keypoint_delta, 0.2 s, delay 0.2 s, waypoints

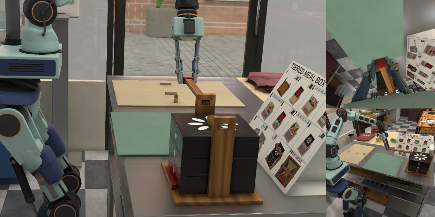R 94 377 1654, 5 94 -34, 99 0 14, 31. Base. Camera 578, 1 28 96, 100 -5 0

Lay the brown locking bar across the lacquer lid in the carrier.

R500500480512500502488500498 B500500500
